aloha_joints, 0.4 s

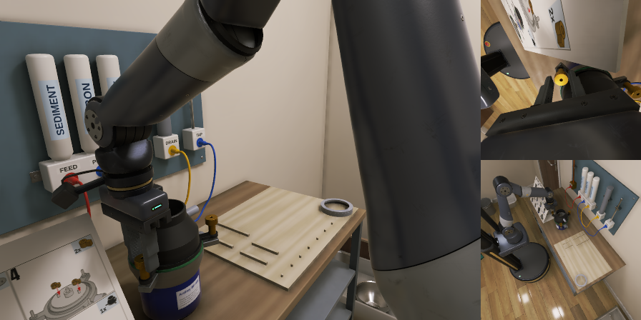R joints -2 27 90 -1 62 91, 488 14 173, 1 -2 -100, 100 4 1, 32. Torso joints 485. Base. Camera 102 226 457, 61 -74 -29, -78 -63 -4
[-0.043, 0.478, 1.568, -0.025, 1.088, 1.588, 0.29, 0.485, 0.000, 0.000, 0.000]

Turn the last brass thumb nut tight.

[-0.040, 0.479, 1.565, -0.019, 1.087, 1.166, 0.29, 0.485, 0.000, 0.000, 0.000]
